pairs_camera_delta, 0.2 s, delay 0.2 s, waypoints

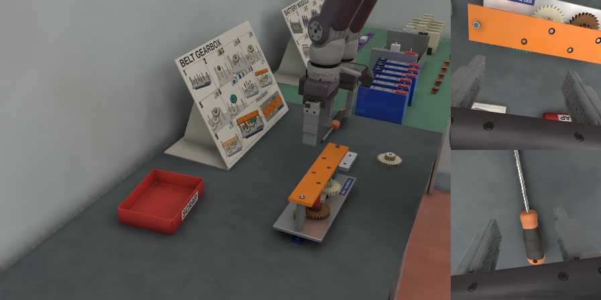R 311 -115 1540, -3 88 48, -88 -25 41, 65. L 200 -44 1185, -2 88 47, -45 41 -79, 94. Base. Camera 1541, 2 -88 -47

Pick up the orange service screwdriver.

R: position x=+8 y=+27 z=+36 grip=-10 | L: position x=+0 y=+0 z=+1 rotation rx=+0.1 ry=+0.0 rz=+0.0 | base forward=+1 left=-1 turn_left=+0.0
